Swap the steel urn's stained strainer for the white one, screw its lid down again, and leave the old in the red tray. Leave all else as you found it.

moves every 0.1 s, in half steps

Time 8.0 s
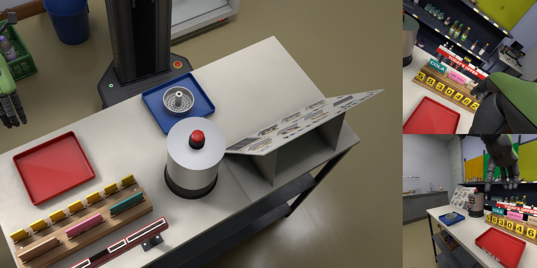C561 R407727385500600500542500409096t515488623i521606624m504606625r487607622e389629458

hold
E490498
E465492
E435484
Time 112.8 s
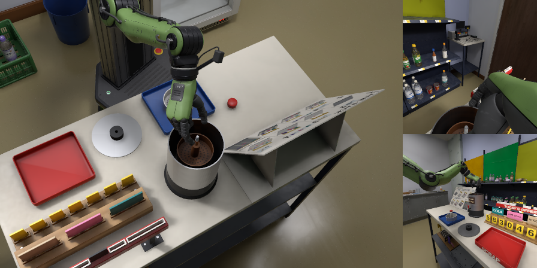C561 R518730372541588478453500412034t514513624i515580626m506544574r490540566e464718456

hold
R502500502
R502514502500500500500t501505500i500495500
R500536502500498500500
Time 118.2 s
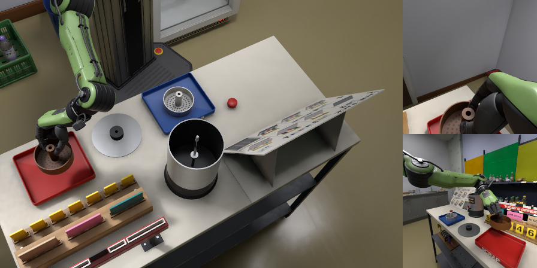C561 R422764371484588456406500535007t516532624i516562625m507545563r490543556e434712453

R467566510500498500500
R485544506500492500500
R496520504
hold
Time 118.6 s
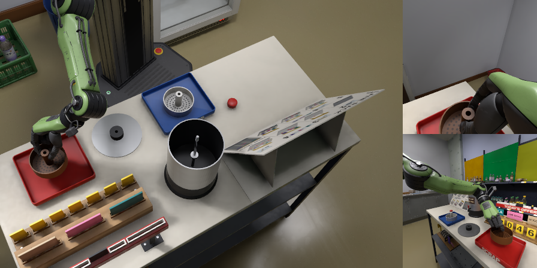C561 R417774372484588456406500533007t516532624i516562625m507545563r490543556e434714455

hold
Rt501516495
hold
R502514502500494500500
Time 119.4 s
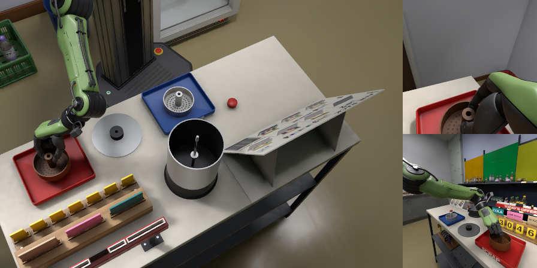C561 R417782373490589455402499520007t515532624i516562625m507545563r490543556e432718459

R502526502500484500500
R502514500500490500500
hold
hold
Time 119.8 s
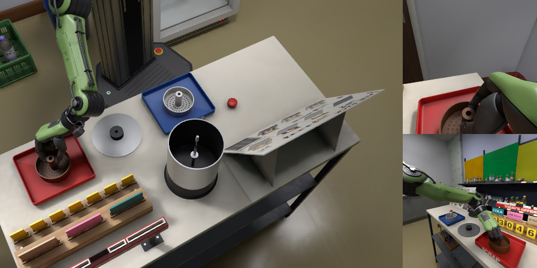C561 R417786374494589454401500512007t516532624i516562625m507545563r490543556e431719461

R500502500t502512496i501488496
Rt500504499i500496499
Rt500499500i500501500
Rt500498500i501502500
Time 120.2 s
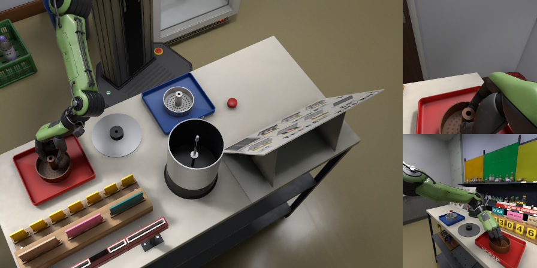C561 R418786374494589454401500512008t516531624i516563625m507545563r490543556e431719461

Rt500497500i501503500
Rt500496500i500504500
Rt499493500i499506500m500499505r500498504
Rm500499506r500499505
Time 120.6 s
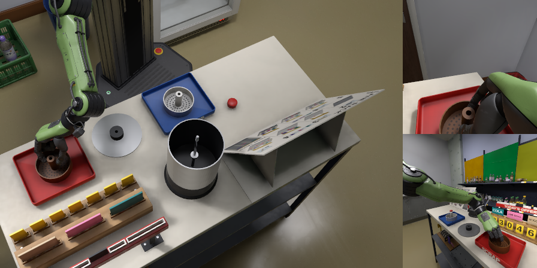C561 R417786374494589455401500512016t515526624i516568625m507545564r490543557e431719461

Ri499504501m500500506r500499505
Rt500498501m500500506r500499505
R500496500500502500500m500499505r500499505
R502478500500514500500r500499504
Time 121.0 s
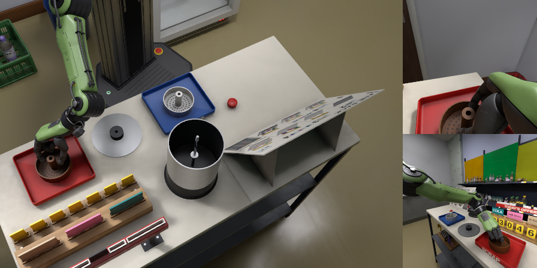C561 R417786374494589455401500512021t515522625i515572626m507544572r490541564e431719460

R504456500500524500500
R514442504500530500500
R527438509500530500500m500501501
R552442520500520500500
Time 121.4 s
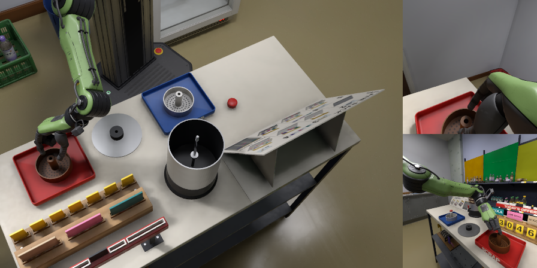C561 R420775374485589457405500532021t515521625i515572626m507543574r490540566e434716457

R575448531500506500500
R588458540500486500500
R592466543500468500500
R591472545500452500500
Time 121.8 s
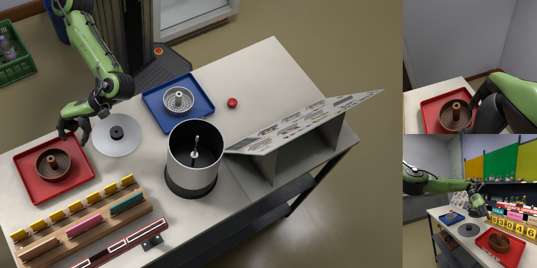C561 R438766382488589455403500524022t515521625i515572626m507544574r490540566e432720461

R591478547500442500500
R588484553500436500500
R586486556500434500500
R584490558500432500500
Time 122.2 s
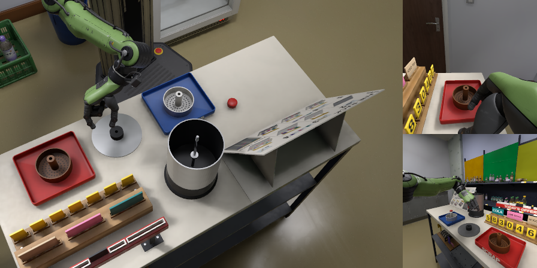C561 R456761392509588454402500481022t515521625i515572626m507544574r490540566e423723469

R584494560500432500500
R581496566500432498500
R581498568500432498500
R580500572500434500500
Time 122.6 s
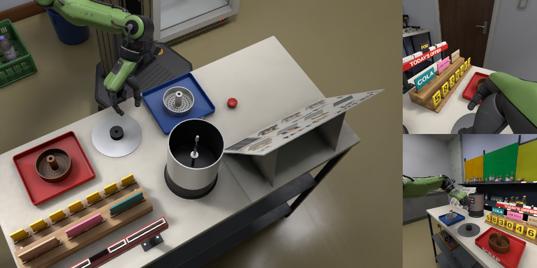C561 R474759406530588464423500437022t515521625i515572626m507544574r490540566e414724476

R580502576502436500500
R578506576500438498500
R578512576500442498500
R574520571500446498500
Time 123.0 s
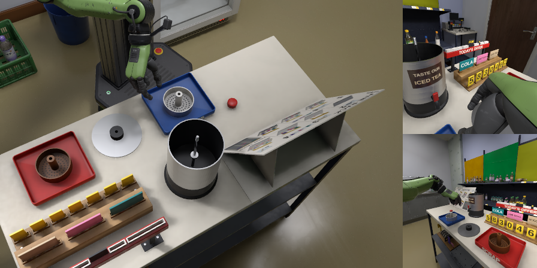C561 R490760422542588480458500409022t515521625i515572626m507544574r490540566e413729484

R571528563500452500500
R553538542500464500500
R534542522500478498500
R515530510500490498500
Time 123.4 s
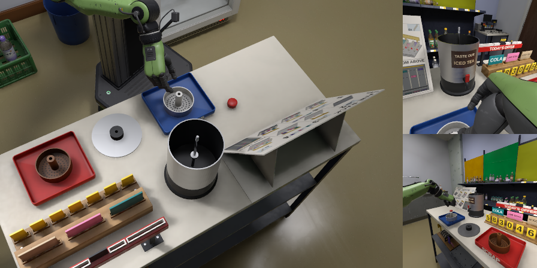C561 R502767432546588492484500401022t515521625i515572626m507544574r490540566e417736494

R504512504
R500502502500500500500
hold
R502504500500500500500t500499500i500501500
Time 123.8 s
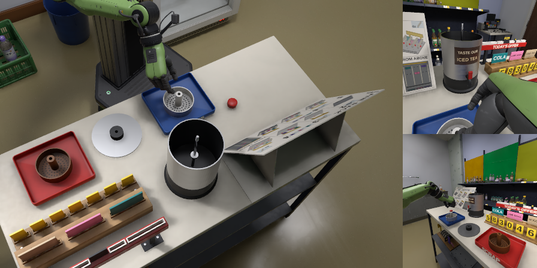C561 R502769432547588493485500401022t515521625i515572626m507544574r490540566e418737495

R506520503500496500500
R511536505500490500500
R513548506500488500500
R514552502500490500500
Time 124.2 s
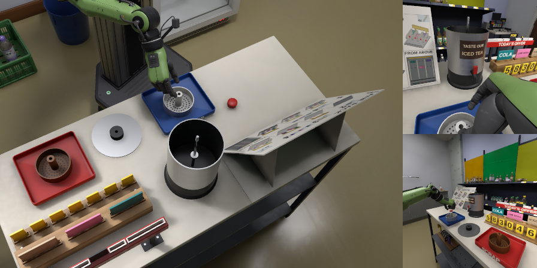C561 R504775433547588496491500400023t515521625i515573626m507544574r490540566e420739498

R512550499500492500500
R510542499500494500500
R508530499500496500500
R506520501500496500500
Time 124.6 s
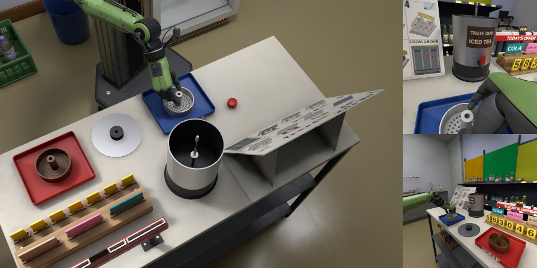C561 R507784433547588498496500400023t515521625i515573626m507544574r490540566e423741501

R502510500
hold
R500500500
hold
Rt500506500i500494500
R500500500t500512500i500487500
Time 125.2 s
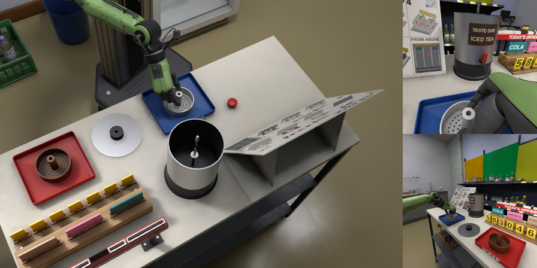C561 R507786433547588499497500400021t515522625i515572626m507544574r490540566e424741502

Rt500507499i500494499m500500499
Ri500496499m499500500
Rt500502499i500495499
Rt501509498i502488498m500500498r500500498
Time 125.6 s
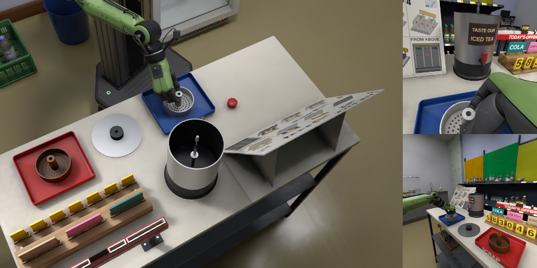C561 R507786433547588499497500400009t515529624i515563625m506544574r490540566e424741502

Rt502516496i503482495m500500497r500500497
Rt502519494i503482493m500500497r500500497
R500496500t502519494m500500497r500500497
R500478500500502500500t502519494m500500497r500500497
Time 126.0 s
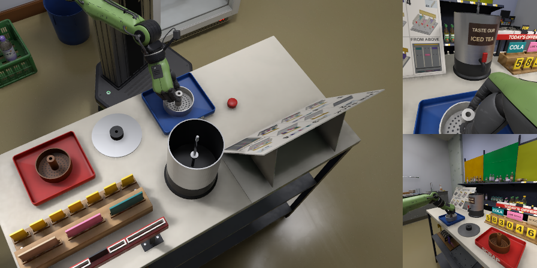C561 R507786433547588499497500400007t515530624i516560625m506544571r490540562e424741502

R500454500500506500500i503483494m500500497r500500497
R500436498500508500500m500500497r500500497
R502428496500512500500
R504416486500516500500m500500497r500501497
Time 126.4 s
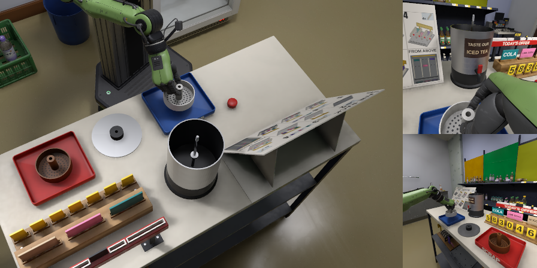C561 R507774433547588496491500400007t515531624i516561625m506544567r490540559e423740498

R507404477500520500500
R508400465500524500500m500500497
R509402457500526500500r500501499
R510406451500526500500
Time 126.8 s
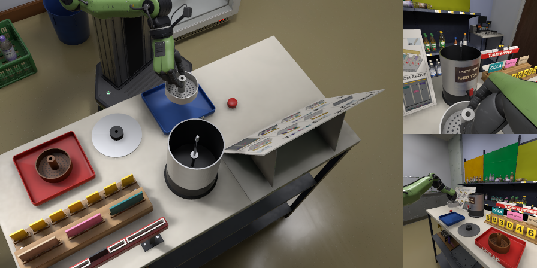C561 R508753426546588488474500403007t515531624i516561625m506544564r490542556e430738486

R510408445500524500500
R511410439500522502500
R512414435500520502500
R512420431500518500500
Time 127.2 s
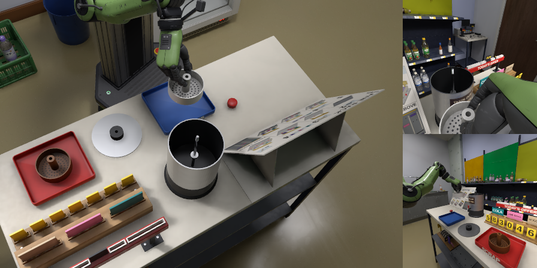C561 R511734413543588481459500409007t515531624i516561625m506544563r490542556e445733472

R513424427500516500500
R514430419500510500500
R514438413500508500500
R515452407
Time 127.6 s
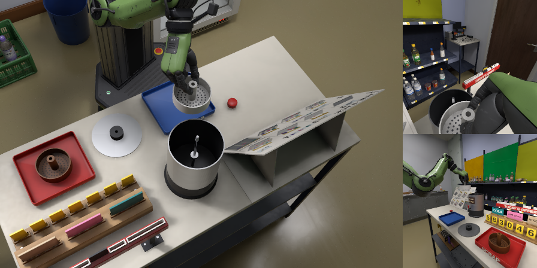C561 R514719396541588478450501413007t515531624i516561625m506544563r490542556e458724460

R516466401
R515486403498498500500
R514504413
R508528445498498500500
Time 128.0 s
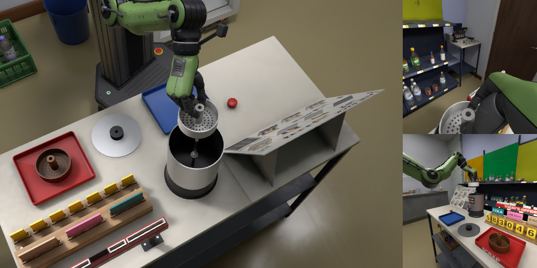C561 R518716376541589478451501413007t515531624i516561625m506544563r490542556e466714453

R503540474498498500500
R499532494
R498512500
hold
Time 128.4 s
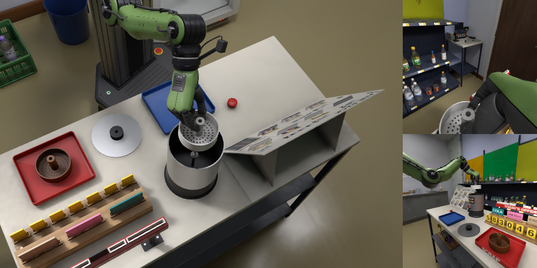C561 R518721372541588478452501413007t515531624i516561625m506544563r490542556e466715453

Rt503519494m500501499r500501500
R500502500
R500508498
R498514498
